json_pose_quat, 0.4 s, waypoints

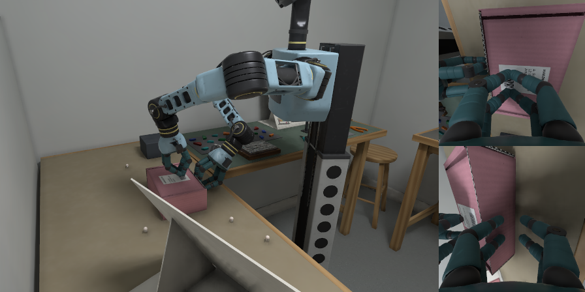R 387 179 41, 64 27 -72, -66 -28 -69, 24, tips 19 -20 131, 19 21 131, -19 20 131, -19 -20 131. L 462 212 101, -16 -8 -98, 90 39 -18, 0, tips 19 3 129, 19 -6 131, -19 -7 131, -19 2 129. Base. Camera 362 1050 521, -4 -93 -37, -100 3 1
{"right": {"position": [0.387, 0.179, 0.041], "rotation": [0.311, -0.774, 0.512, -0.207], "gripper": 0.024, "thumb": [0.019, -0.020, 0.131], "index": [0.019, 0.021, 0.131], "middle": [-0.019, 0.020, 0.131], "ring": [-0.019, -0.020, 0.131]}, "left": {"position": [0.462, 0.212, 0.101], "rotation": [0.047, -0.547, -0.833, 0.076], "gripper": 0.000, "thumb": [0.019, 0.003, 0.129], "index": [0.019, -0.006, 0.131], "middle": [-0.019, -0.007, 0.131], "ring": [-0.019, 0.002, 0.129]}, "base": [0.000, 0.000, 0.000]}

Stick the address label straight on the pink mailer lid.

{"right": {"position": [0.387, 0.180, 0.040], "gripper": 0.025, "thumb": [0.019, -0.021, 0.132], "index": [0.019, 0.020, 0.131], "ring": [-0.019, -0.021, 0.132]}, "left": {"position": [0.504, 0.231, 0.101], "rotation": [0.046, -0.542, -0.835, 0.076], "thumb": [0.019, -0.015, 0.118], "index": [0.019, 0.026, 0.108], "middle": [-0.019, 0.026, 0.108], "ring": [-0.019, -0.026, 0.108]}}
